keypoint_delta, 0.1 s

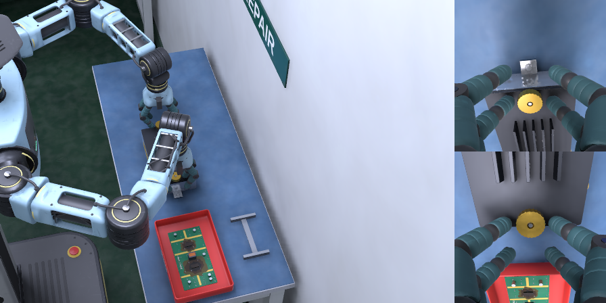R -89 1483 1136, 0 100 0, 97 0 25, 35, tips 18 -26 131, 19 26 131, -19 24 131, -19 -24 131. L -149 1483 1360, 0 100 0, 99 0 17, 35, tips 19 26 131, 19 -26 131, -19 -25 131, -19 26 131. Base. Camera 2349, 2 77 64, 100 -3 0

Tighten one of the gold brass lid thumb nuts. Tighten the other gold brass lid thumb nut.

R511500507523499472476499527t500500500i500500500m500502500r500499500 L490500494485499536515499465t500500500i500500500m500500500r500500500 B500500500
